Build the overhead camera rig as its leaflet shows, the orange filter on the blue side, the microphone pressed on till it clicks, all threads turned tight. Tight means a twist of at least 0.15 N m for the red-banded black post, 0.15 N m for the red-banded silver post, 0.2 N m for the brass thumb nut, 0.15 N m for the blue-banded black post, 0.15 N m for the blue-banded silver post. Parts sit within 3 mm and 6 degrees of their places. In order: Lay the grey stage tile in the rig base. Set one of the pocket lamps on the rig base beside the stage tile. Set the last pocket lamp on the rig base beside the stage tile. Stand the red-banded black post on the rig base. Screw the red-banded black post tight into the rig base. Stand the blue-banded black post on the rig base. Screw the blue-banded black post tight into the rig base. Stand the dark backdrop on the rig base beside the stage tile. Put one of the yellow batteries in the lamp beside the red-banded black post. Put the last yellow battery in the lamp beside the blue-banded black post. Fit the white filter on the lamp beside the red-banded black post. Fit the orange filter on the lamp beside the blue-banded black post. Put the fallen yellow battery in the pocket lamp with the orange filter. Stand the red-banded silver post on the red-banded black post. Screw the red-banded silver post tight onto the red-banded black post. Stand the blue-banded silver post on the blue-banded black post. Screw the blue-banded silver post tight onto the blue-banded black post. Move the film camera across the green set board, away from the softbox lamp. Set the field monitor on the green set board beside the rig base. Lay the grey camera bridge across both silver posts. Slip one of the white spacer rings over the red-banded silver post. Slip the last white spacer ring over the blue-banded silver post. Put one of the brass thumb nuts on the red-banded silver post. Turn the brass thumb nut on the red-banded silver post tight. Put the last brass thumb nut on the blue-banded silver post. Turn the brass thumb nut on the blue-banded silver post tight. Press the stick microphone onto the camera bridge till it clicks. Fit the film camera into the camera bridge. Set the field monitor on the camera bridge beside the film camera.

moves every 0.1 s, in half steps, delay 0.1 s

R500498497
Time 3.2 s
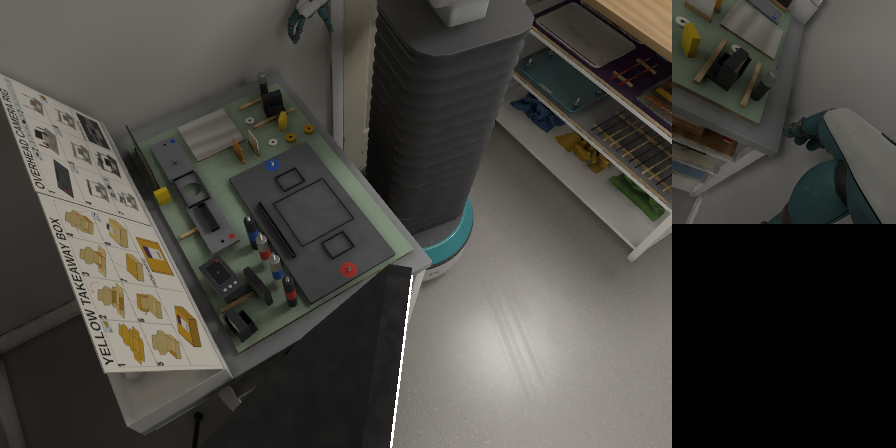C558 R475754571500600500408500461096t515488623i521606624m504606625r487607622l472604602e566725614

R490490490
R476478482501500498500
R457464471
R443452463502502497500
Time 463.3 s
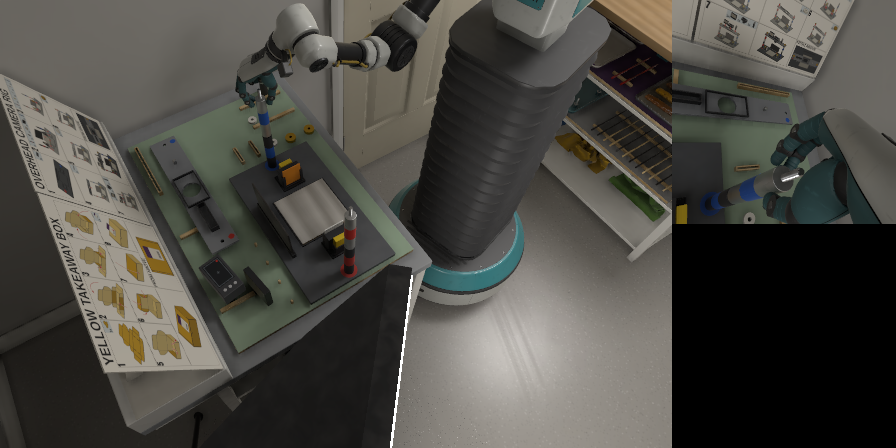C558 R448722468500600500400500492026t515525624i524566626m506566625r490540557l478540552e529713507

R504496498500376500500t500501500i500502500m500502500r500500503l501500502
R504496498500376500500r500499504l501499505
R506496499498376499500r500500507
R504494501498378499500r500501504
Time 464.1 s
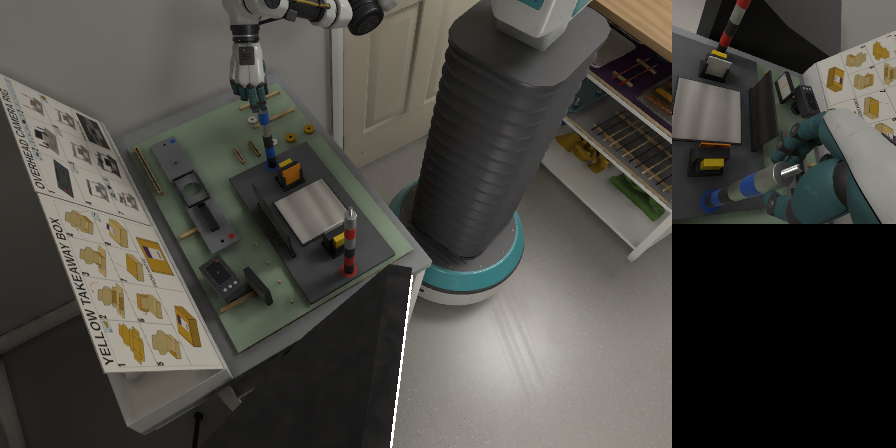C558 R448722468499600500513500401023t515528625i524566626m506566626r490540566l479539559e509701526

R506494502500474500500t501505499i499497499m500499499
Rt501508497i499496498m500498498r500500497l500500497
Rt500506499i499496499l501500497
Rt500505499r500500497
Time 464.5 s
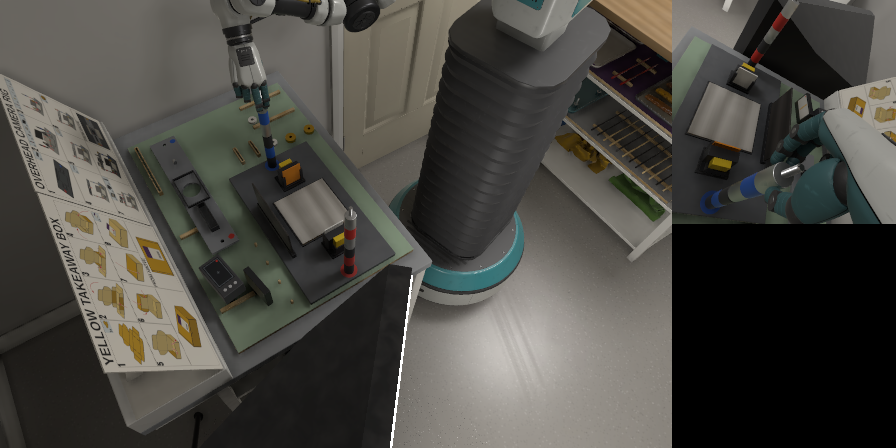C558 R448722468500600500529500404019t515530624i524565625m506564625r490540564l478539558e507696522

R503494500500502500500t500507498i499495498m500497499r500500497l501501498
R503494500500512500500r500500497l500500498
R503496500500528500500t501508498i499494498m500496499r500500497l500500498
R504496501500558500500r500500497l500500498
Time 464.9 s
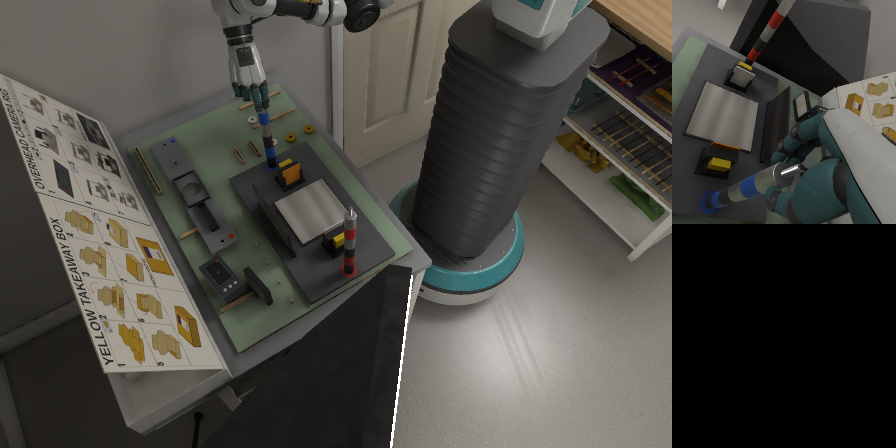C558 R448722468500600500524500403019t515530624i524565625m506564624r490540561l479540555e507696523

R504496501500588500500i500494499l500501498
R503496500500610500500r500501498l500501498
R503496500500618500500
R504496498500620500500t502510498r500501498l500501498
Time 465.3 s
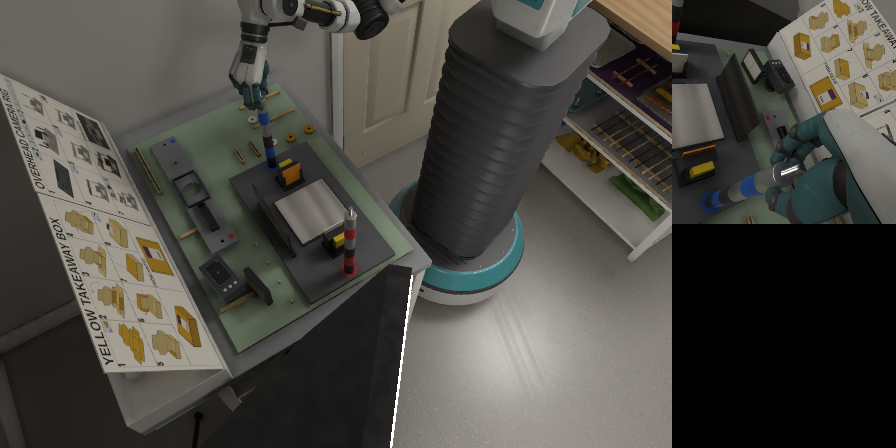C558 R448722468500600500463500407018t514530624i525564625m507563625r490541558l479541552e513707529

R501496498502622501500t502512497i498493498m499496499r499501499
R501496498502622501500r499501499
R501496498502622501500t502513496r499502499
R501496498502622501500t502512496
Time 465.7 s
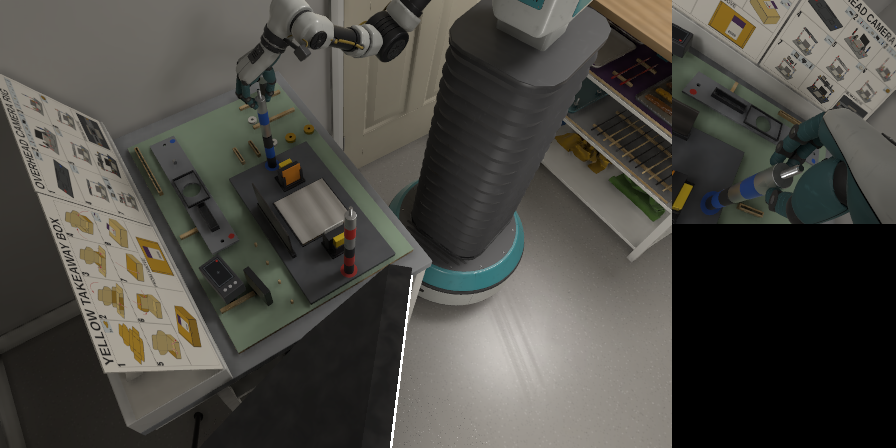C558 R448721468500600500406500465018t514530624i524563625m506562624r490542556l478542551e525715518

R500496500503622500500i499495499m500498499
R500496500503610500500
R500494500503594500500t503513497
R500494500502548501500t502506499i500498500m500499500
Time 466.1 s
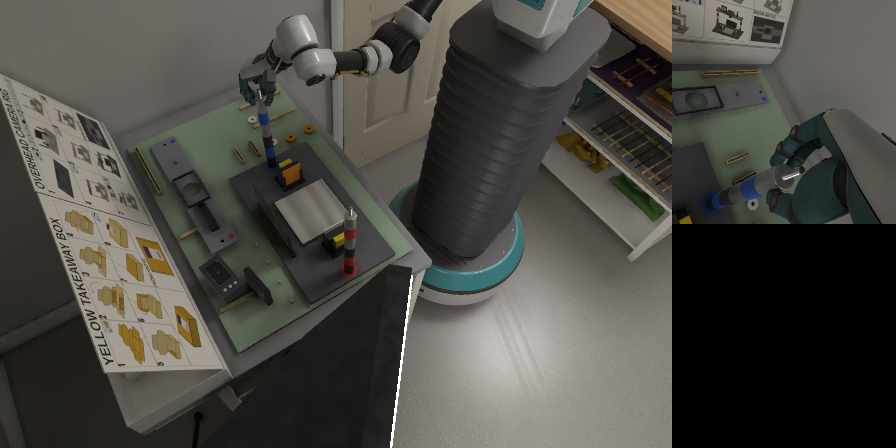C558 R448722468500600500409500541018t513529624i524562625m506562624r490543556l478542551e530710501

R500494500500484500500t501500500i500501500m500501500
R502496501500428500500t501498500i500503500m500502500
R502496501501396498500t501497500i500504500m500504500
R503498502501382498500
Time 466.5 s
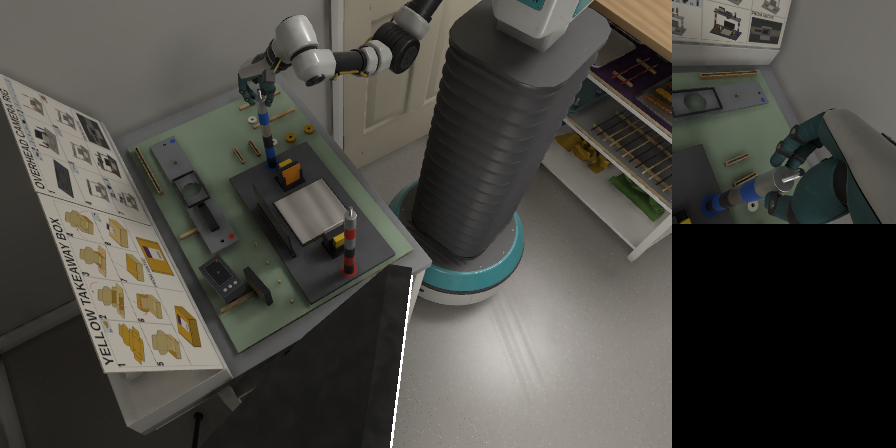C558 R448721468499600500404500527023t513526625i524564625m506564624r490543556l478542551e530710501

R502496501500376500500i500502500
R503498500500374500500
R504496498500376500500
R506498499500374500500r500499501l500499501
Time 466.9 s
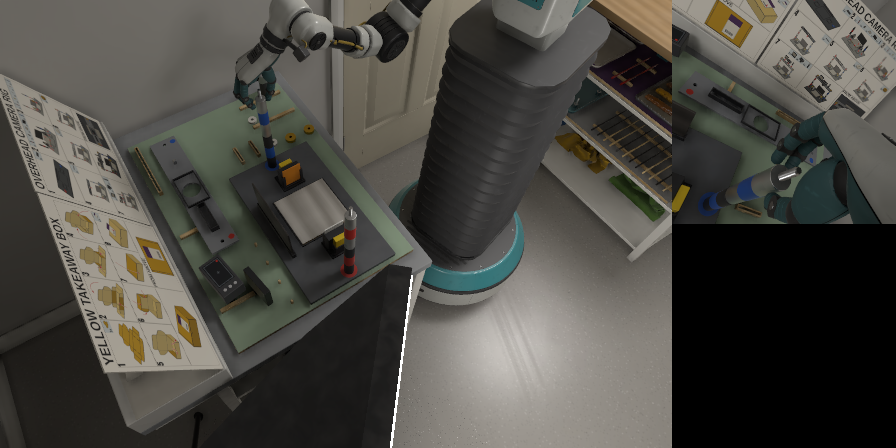C558 R447721468500600501415500447027t513525624i524567625m506566625r490543556l478542551e525715517

R506496499500374500500t501500500i500501500m500501500r500499502
R506496499498376499500r500498506l500499504
R506494499498380499500m501502501r500499504
R504494501497398498500t501506500i500495500m501496501r500499507l501499507
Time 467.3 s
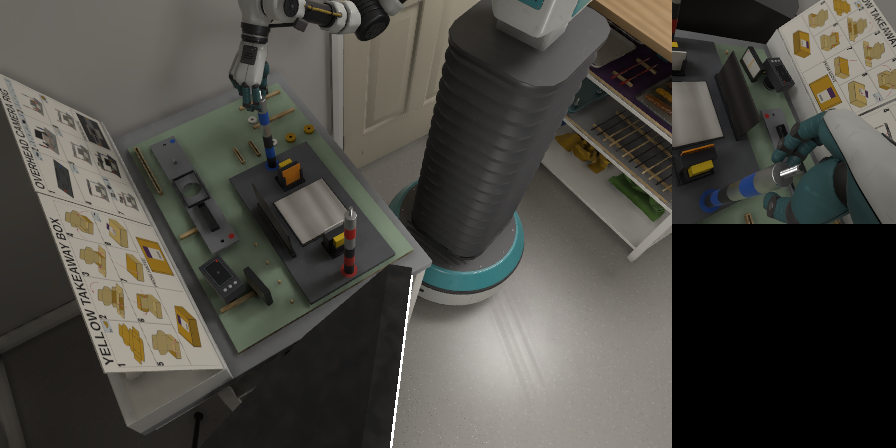C558 R448722468499600501482501402027t514525624i524568625m506567625r490541560l478540553e513707528

R506494499498424499500
R506494499498464499500t501501500i500499500m500499500l501499504
R506494499498504499500t500504499i499498499m500499499l501500500
R503496502500546500500t501509497i499496498m500497498r500500497l500500497
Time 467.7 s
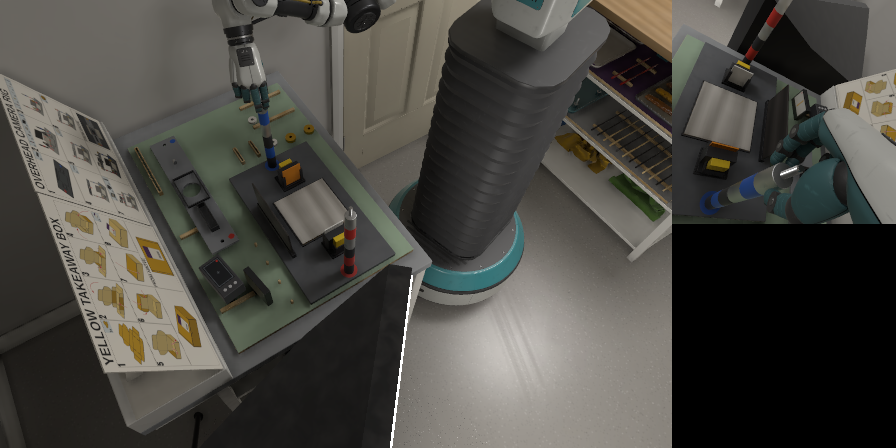C558 R448722468500600500525500403022t515528625i524565626m506565626r490540566l479539559e507697523

R503498502502584501500t501511497i499495499m500496498l501500497
R504496501500606500500i499495499r500500497l501500497
R504496498500618500500t502510498i499493499m499496499r500500497l501501498
R502496497500620500500t502511497i499493498m499495498l500500498
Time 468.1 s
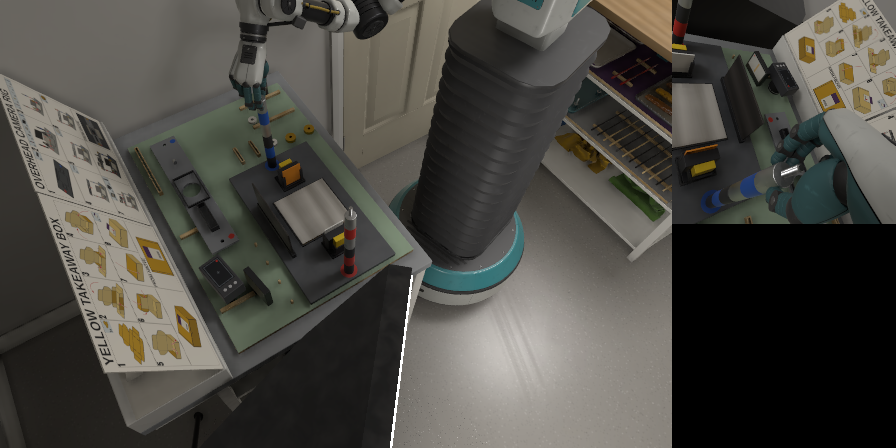C558 R448722468500600500468500405018t514531624i524565625m507564624r490540562l479539556e512707529

R502496497500622500500i499493498r500500497l500500498
R501496498502622501500t502512497i499493498m500496499l500500498
R501496498502624501500r500501497l500501498
R501496498502620501500
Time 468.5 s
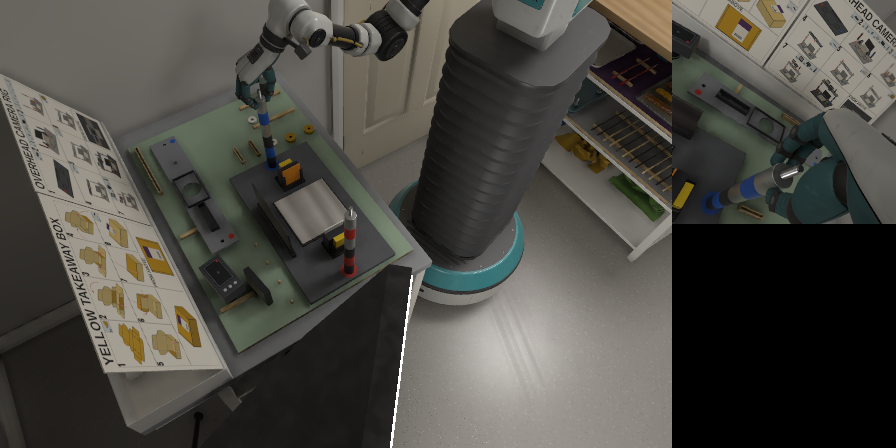C558 R448722468500600500408500461018t514530624i524563625m506562624r490540559l479540553e524715519

R501496498503622500500
R501496498503616500500t504514496r500501499l500501499
R501496498503602500500
R501496498502560501500t502507498i500497499m500498499
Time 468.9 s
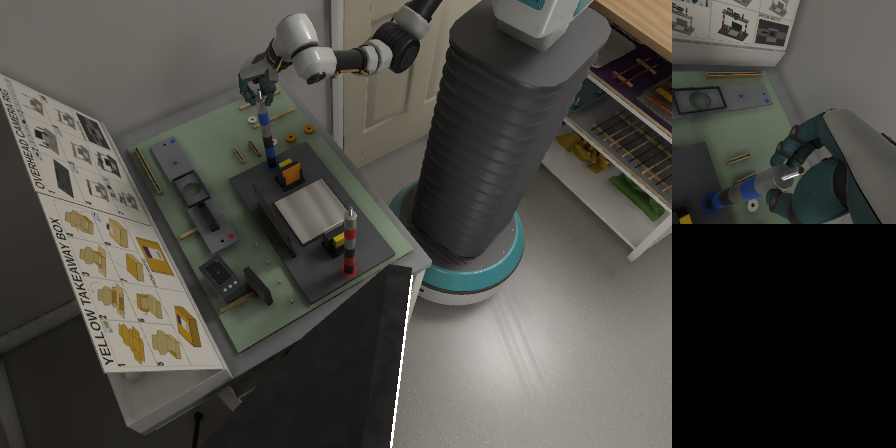C558 R448722468500600500408500539018t513529624i524562625m506562624r490541557l478541552e530710501

R500496500500494500500t500501500i500499500m500499500r500499500l500499501
R502496501500436500500t501498500i500502500m500502500
R502496501501400498500t501497500i500505500m500504500
R503498500501384498500t500498500m500504500
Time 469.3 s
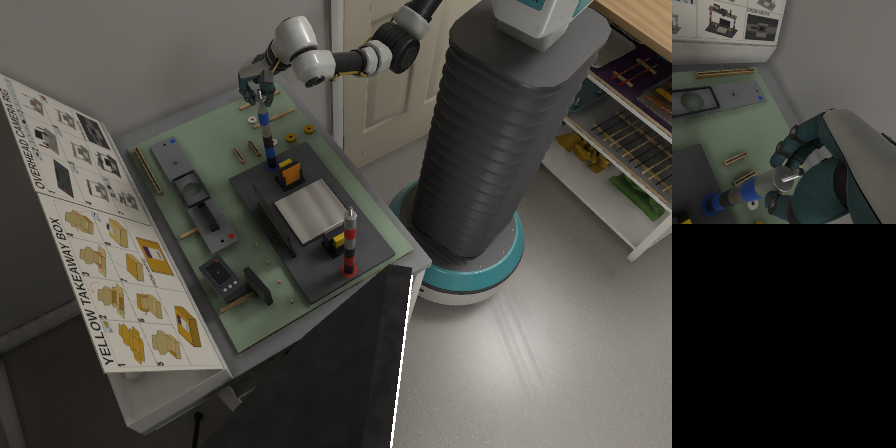C558 R448721468500600500405500530022t514526625i524563625m506563625r490541557l478540552e530709500

R503496500500376500500
R504496501500376500500
R506496499500376500500m500501500r500500501
R504496498500376500500t501500500m500501500r500499503l501500502
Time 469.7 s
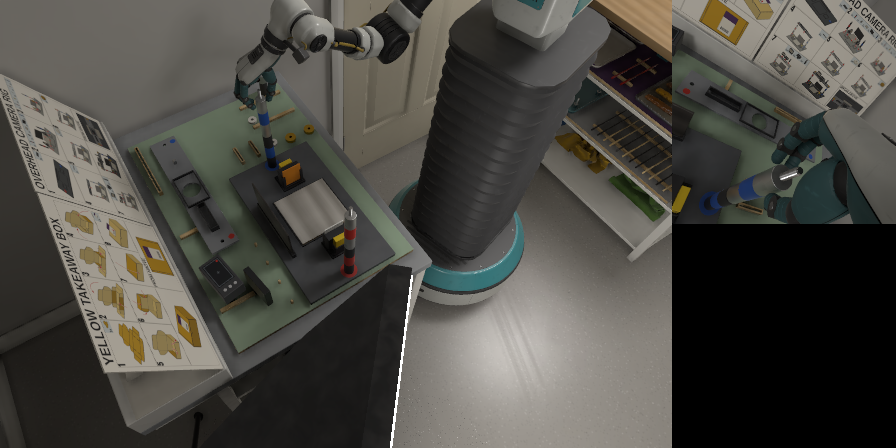C558 R448721468500600501413500450027t513525625i524567625m506566625r490541557l478540552e525715516

R504496498498378499500i500501500m500502500r500500505l501498503
R504496501498378499500r500500504l501499505
R504496501498380499500t501501500m500501501
R503494500497392500500t501506500i500496501m500496501r500500504l500500504
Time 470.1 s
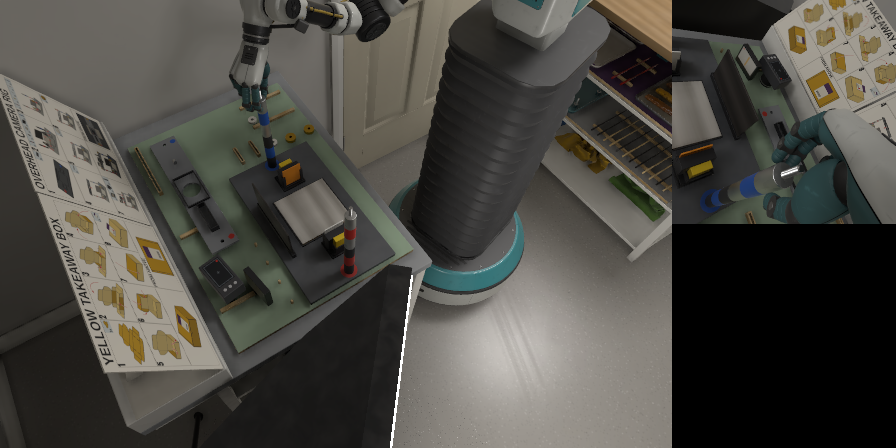C558 R448722468499600501478501402028t514525625i524568625m506568625r490540562l479539557e514708528

R504492498496418499500i500496500
R506492499498452499500i500495500m500495500
R506494502498478499500t500505499i499498499m500498499
Rt501510497i499496499m500497498r500501498l501501498
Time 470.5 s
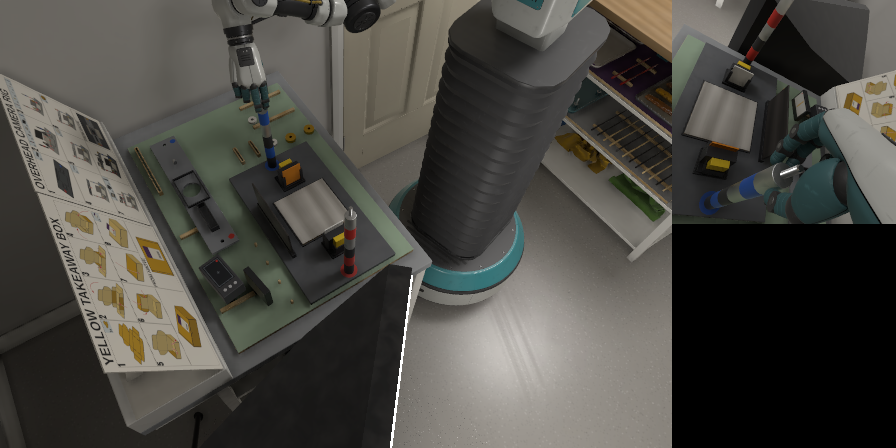C558 R448722468500600500528500404020t515529625i524565626m506564626r490540566l478539560e507697523

Rt501513496i499495498m500496498r500500497
Ri499494498m500495498r500500497l501500497
Rt501512497i499493498m500494498r500500497l500500497
R504494498502512501500r500500497
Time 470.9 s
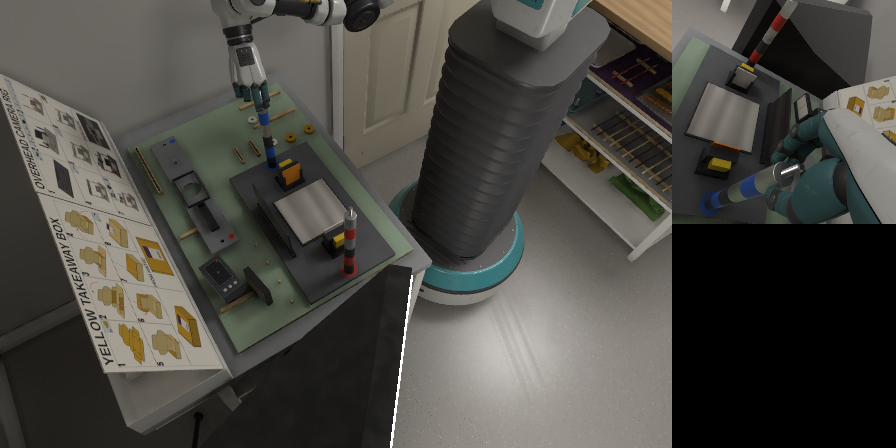C558 R448722468500600499529499404018t515531624i524565625m506563625r490540563l479539557e507696523

R504494498502530501500r500500497l500500498
R503496500500562500500m500495498r500500497l501501498
R503496500500592500500
R504496501500612500500i499495499r500501498l500501498
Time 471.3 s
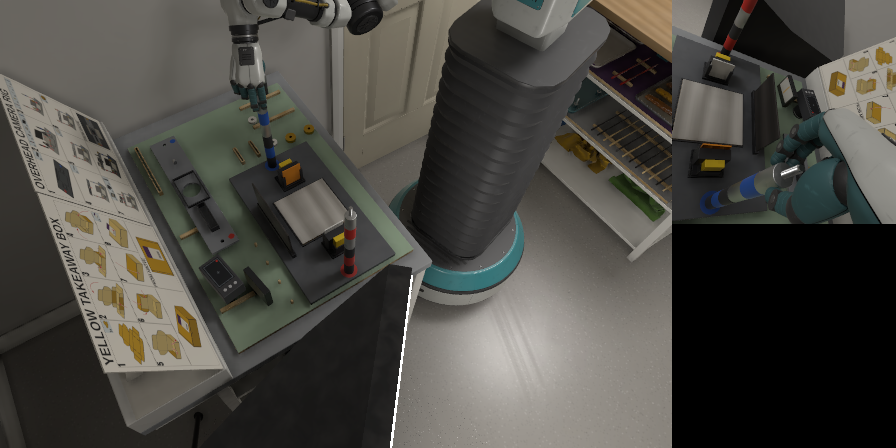C558 R448722468500600500500500400018t515530624i524564625m506563625r491540559l479540554e509701526

R504496498500618500500
R502496497500620500500
R502496497500620500500t501511497m500496499r499501499l500501498
R501496498500622500500t501510497i499496499m500497499
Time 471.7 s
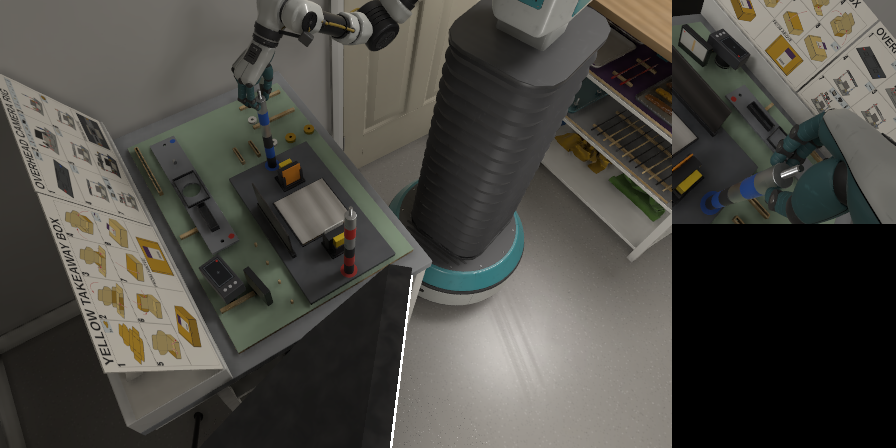C558 R448722468500600500428500431018t515530625i524564625m506562625r491541557l479541552e519713525

R501496498503622500500m500498499r499501499
R501496498503622500500t502509498i500497499r500501499
R501496498503622500500
R500496500502610501500t503511497m500497499
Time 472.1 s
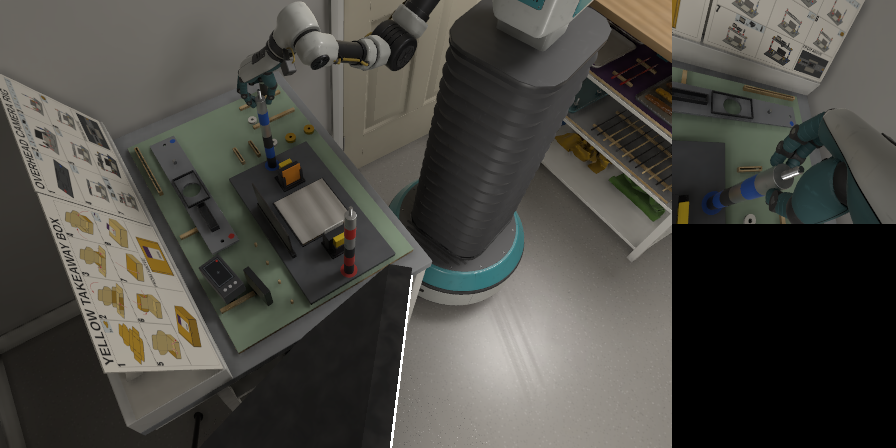C558 R448722468500600499400500508019t514529624i524563625m506563625r490542556l478542551e529714508

R500496500503594500500t503511497
R502494501503542500500t502505499i500499500m500499500
R502494501503478500500t500499500i500501500m500501500
R502496501500422500500t500497500i500503500m500503500
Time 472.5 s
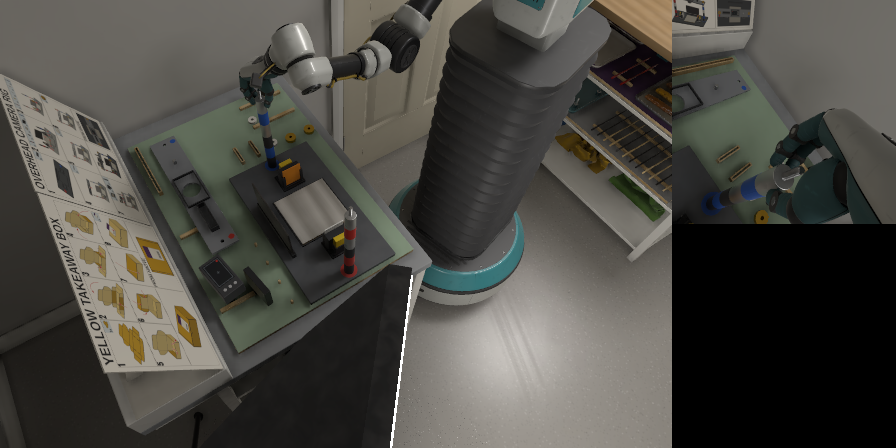C558 R448722468500600500415500552019t513529625i524563625m506563625r490543556l478542551e529706497

R502496501500394500500t500496500i500505500m500504500
R503498502500380500500i500503500
R504498501500378500500
R504498498501376498500t501500500r500499502l500499502
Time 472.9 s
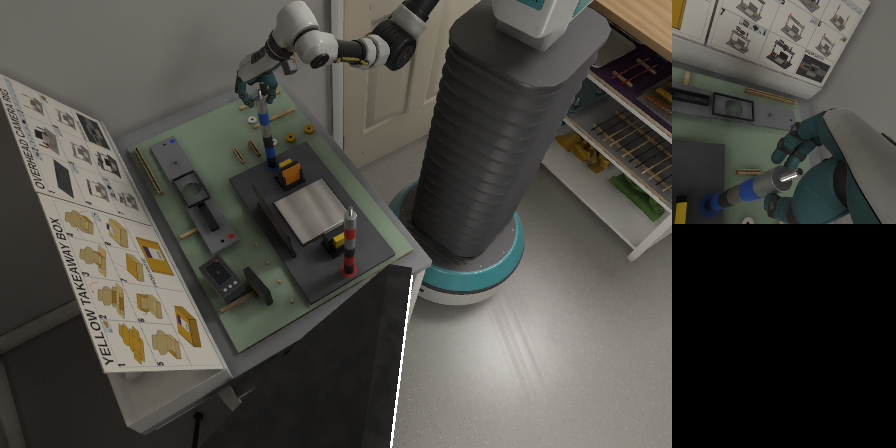C558 R448721468500600500401500483028t513524625i524567625m506567625r490543556l478542551e529714509

R504496498500376500500i500501500m500501500r500499504l500499503
R503496500500376500500r500497505l501498506
R504496501498378499500t501501500r500499506l500499504
R504496501498380499500l500500503
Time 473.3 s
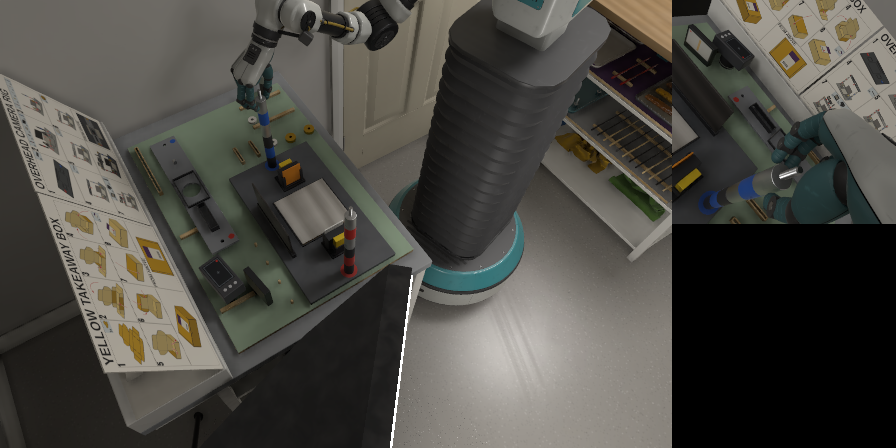C558 R448722468499600501446500416028t514525625i524568625m506568625r490540561l479540555e519713526

R504496501498380499500t501503500m500499500r500500504l500499504
R506494499498398499500t501506500i499496500m500495500l501499503
R506494499498428499500
R506496499498470499500t500503500i500496500
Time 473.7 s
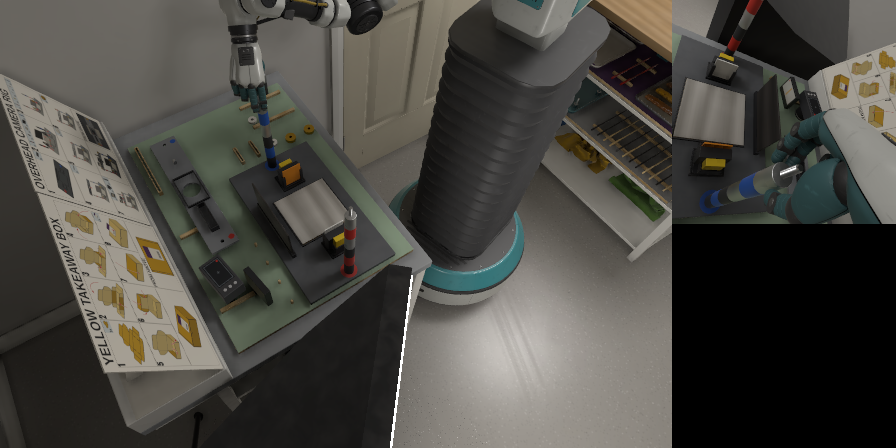C558 R448722468499600500518500402022t515529625i524566625m506565625r490540566l479539559e509700525

R504498501498508499500t500503499i500501500m500500499
R503498502500550500500t500509497i500499499m500498499r500501498l500501498
R503498502502586501500t501513496i499496499m500496498r500500497l501500497
R504498501500610500500t501511497r500500497l501500497
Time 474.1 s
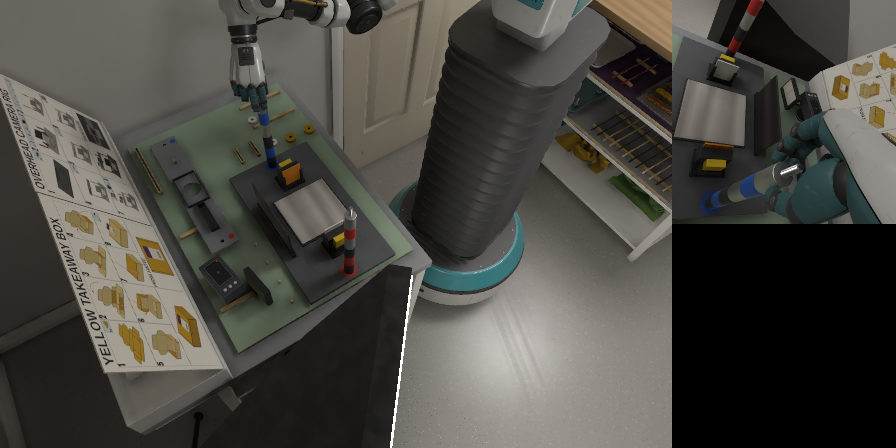C558 R448722468500600500504500400019t514531624i524566625m506564625r490540565l479539558e508700526

R504496498500618500500t502510497i499494498m500495498r500500497l501500497
R504496495500620500500i499494498r500500497
R502496497500620500500t503511497r500500497l500500498
R502496497500622500500i499495499m500496499r500500497l500500498
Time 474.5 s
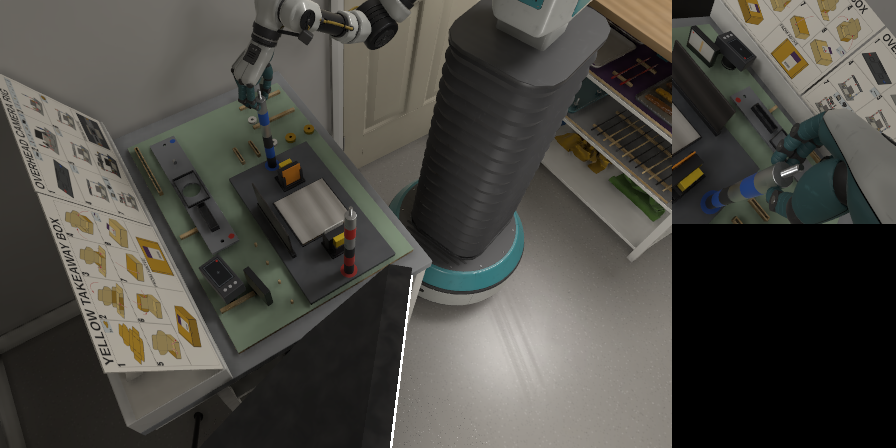C558 R448722468500600500431500428018t514530624i524564625m506562624r490540561l479539555e519713526

R501496498502624501500
R501496498503622500500r500501498l500501498
R501496498503622500500
R500496497503614500500
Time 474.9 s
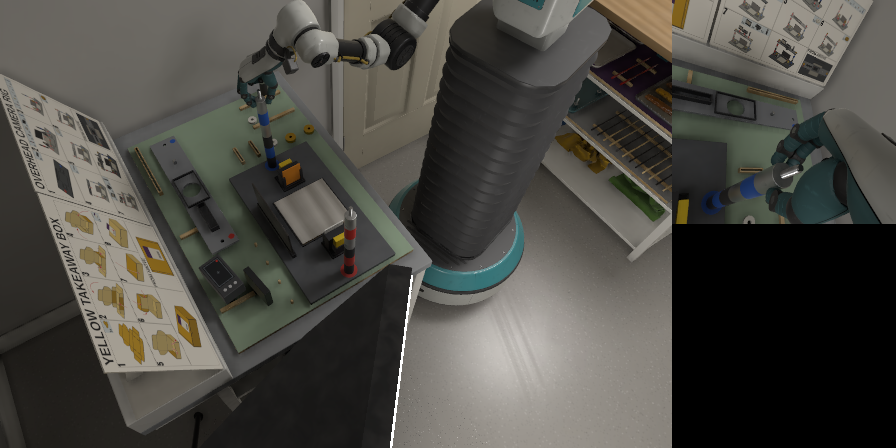C558 R448722468501600499400501503018t514530624i523564625m506562624r491540558l479540552e529715509

R500496497502598501500t504513497r499501499l500501499
R500494500502554501500t502507499i500498500m500498500r500500499
R500496500502490501500t501500500i500501500m500499500r500500501l500500501
R500496500501432498500t501498500i500503500m500502500r500500501l500499501
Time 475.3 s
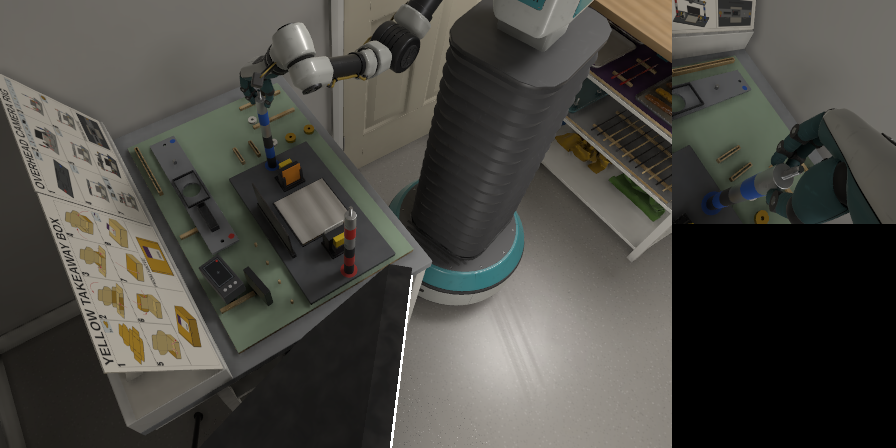C558 R448722468500600500415500553019t513529624i523564625m506562625r490541557l478541551e529707497

R500496500501398498500t501498500i500504500m500504500
R503496500500382500500i500501500
R504496501502378501500
R504496501500376500500t500500499
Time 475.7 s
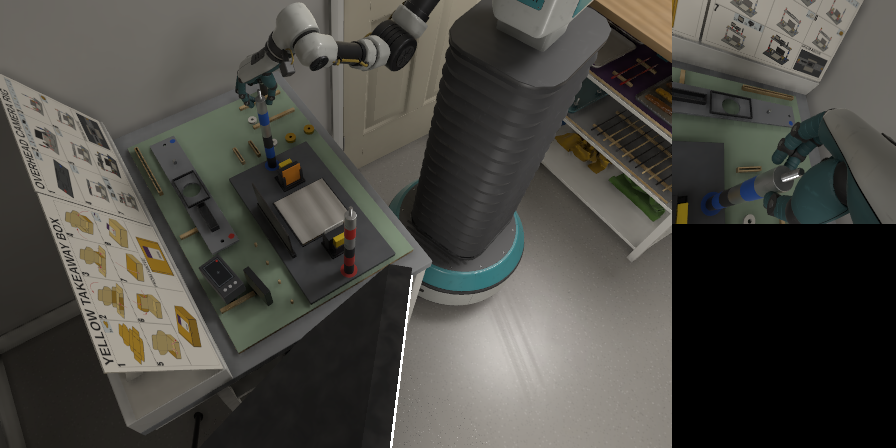C558 R448722468500600500401500488025t514526625i523567625m506566625r490541558l478540553e529714508

R503496500500376500500
R503496500500378500500
R504496498498378499500i500501500m500501500r500500502l501500502
R506496499498378499500i500502500m500502500r500500504l501498503
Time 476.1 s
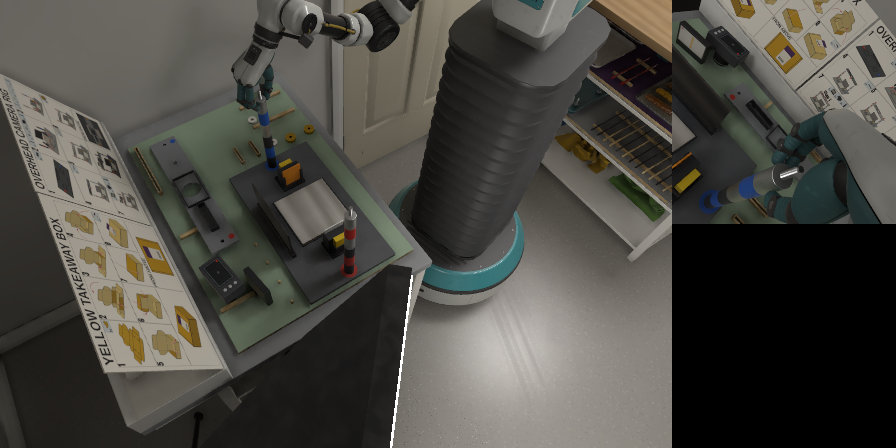C558 R448722468499600501443501418025t514526624i523566625m506566625r490541558l478540553e520713525

R504494501498380499500r500499503l501499505
R503494500497394500500t501504501i500497501m500496501r500499506l500500505
R503492500496422499500i500497501l500500504
R504494501498454499500t501504500i500496500m500496500l500500502
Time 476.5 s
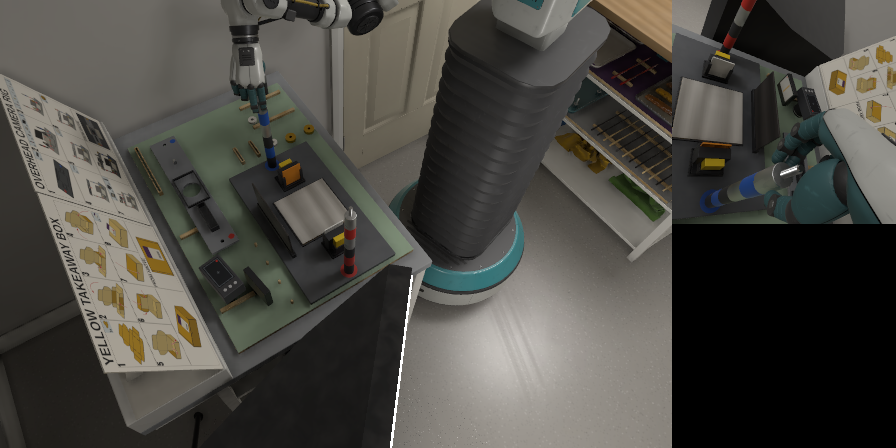C558 R448722468499600500515500401023t515528624i523566626m506565626r490540564l479539558e509701526

R506494502500480500500t500503499i500498499m500499499
R504496501500494500500t500508498i500496499m500497498r500501498l500501498
R504496501t501512496i499494498m500495497r500500497l501500497
Rm500495498r500500497l501500497
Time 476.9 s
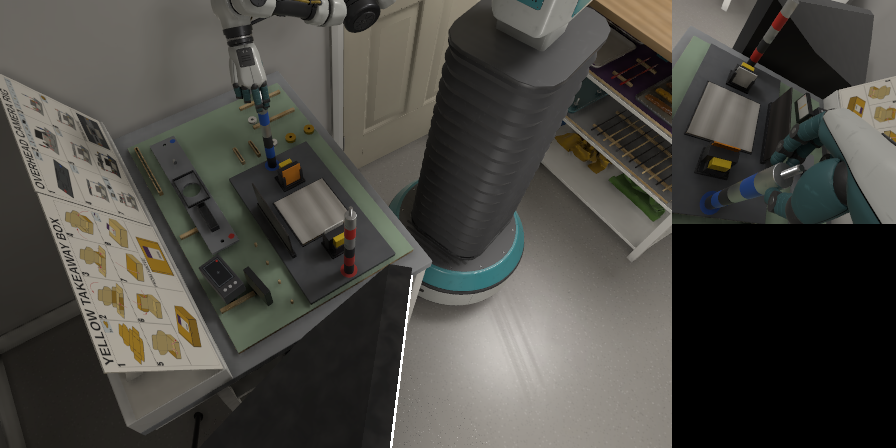C558 R448722468500600500529500404019t515530624i524564625m506563625r490540565l479539558e507696523

R504494501500502500500t501512497i499493498m500494498r500500497l501500497
R503494500500514500500r500500497
R503494500500532500500r500500497l500500498
R504496501502564501500r500500497l500500498
